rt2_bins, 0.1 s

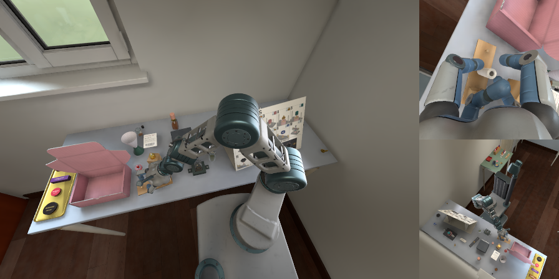R 296 404 868, 8 59 -81, 99 -13 0, 34, tips 0 -27 157, 39 0 158, 0 26 158, 24 0 98. Base. Head -6 54. Camera 12 156 1555, 58 -6 -81, -10 -100 0

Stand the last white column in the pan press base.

0 128 128 128 128 128 128 223 128 128 128 128 128 128 128 128 128 128 128 128 128 128 128 128 128
